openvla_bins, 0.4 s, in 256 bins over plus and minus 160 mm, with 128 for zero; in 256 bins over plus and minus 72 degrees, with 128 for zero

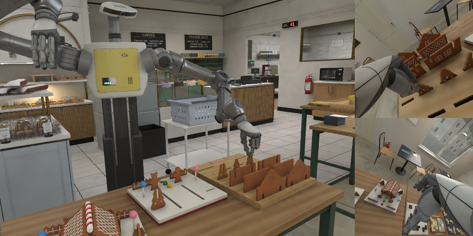R -387 -166 805, 3 98 19, 23 18 -96, 104, tips 9 -10 133, 25 112 135, 7 113 135, -11 113 131. L 338 163 1204, 7 99 14, -58 -7 81, 0, tips 17 -40 134, 19 -58 136, 7 -47 72, -11 -45 63. Base. Camera 1298, -4 -98 -19

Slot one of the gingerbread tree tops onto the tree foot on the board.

128 128 128 128 128 128 255 128 128 128 128 128 128 128 128 128 128 128 128 111 78 106 129 131 129 0 128 128 128 128 128 128 128 127 127 128 127 127 128 128 128
